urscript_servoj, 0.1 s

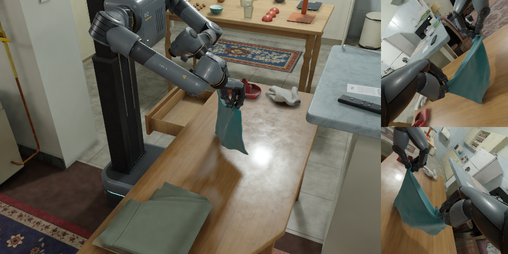R joints 92 89 -117 88 -18 41 92, 590 -310 975, 11 8 -99, 50 86 12, 0, tips 16 43 122, 24 57 125, 6 58 125, -13 50 121. L joints 60 7 -69 101 14 -110 90, 484 -151 960, 13 7 -99, -99 -9 -13, 0, tips 18 -45 120, 25 -59 124, 6 -60 124, -13 -55 121. Torso joints 637. Base. Camera 884 -1415 1657, -32 76 -57, 93 38 -1
servoj([1.6016, 1.5452, -2.0404, 1.5399, -0.3111, 0.7216, 1.6141]) # right
rq_move(255) # right
set_thumb([0.016, 0.043, 0.122]) # right
set_index([0.024, 0.057, 0.125]) # right
set_middle([0.006, 0.058, 0.125]) # right
set_ring([-0.013, 0.050, 0.121]) # right
servoj([1.0461, 0.1152, -1.2115, 1.7714, 0.2416, -1.9263, 1.5653]) # left
rq_move(255) # left
set_thumb([0.018, -0.045, 0.120]) # left
set_index([0.025, -0.059, 0.124]) # left
set_middle([0.006, -0.060, 0.124]) # left
set_ring([-0.013, -0.055, 0.121]) # left
set_torso([0.637])
set_base([0.000, 0.000, 0.0000])

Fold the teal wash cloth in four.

servoj([1.6329, 1.5988, -2.0438, 1.5739, -0.3337, 0.7127, 1.6555]) # right
set_thumb([0.022, 0.070, 0.108]) # right
set_index([0.022, 0.038, 0.116]) # right
set_middle([0.006, 0.046, 0.119]) # right
servoj([1.1270, 0.1469, -1.2107, 1.8188, 0.3264, -1.9590, 1.5864]) # left
set_thumb([0.021, -0.066, 0.109]) # left
set_index([0.024, -0.042, 0.117]) # left
set_middle([0.006, -0.051, 0.120]) # left
set_base([0.000, 0.000, -0.0001])
